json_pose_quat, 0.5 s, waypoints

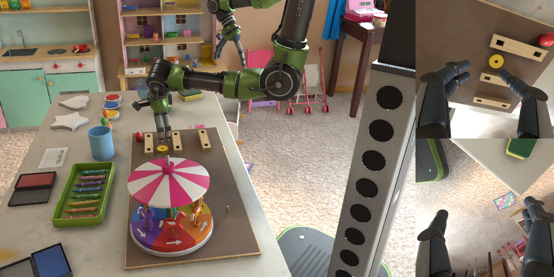R 651 -240 176, 2 0 -100, 100 0 2, 126, tips 0 -75 146, 12 74 147, -12 74 147. L 497 333 96, -2 0 -100, 86 -51 -2, 49, tips 0 34 145, 12 -33 147, -12 -33 147. Base. Camera -336 1076 707, 56 -66 -50, -76 -65 0
{"right": {"position": [0.651, -0.240, 0.176], "rotation": [0.007, 0.707, 0.707, 0.005], "gripper": 0.126, "thumb": [0.000, -0.075, 0.146], "index": [0.012, 0.074, 0.147], "middle": [-0.012, 0.074, 0.147]}, "left": {"position": [0.497, 0.333, 0.096], "rotation": [0.006, -0.870, -0.493, 0.006], "gripper": 0.049, "thumb": [0.000, 0.034, 0.145], "index": [0.012, -0.033, 0.147], "middle": [-0.012, -0.033, 0.147]}, "base": [0.000, 0.000, 0.000]}

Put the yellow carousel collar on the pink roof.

{"right": {"position": [0.651, -0.239, 0.176]}, "left": {"position": [0.521, 0.314, 0.064], "rotation": [-0.001, -0.885, -0.466, 0.000], "thumb": [0.000, 0.033, 0.146]}, "base": [0.000, 0.000, -0.001]}
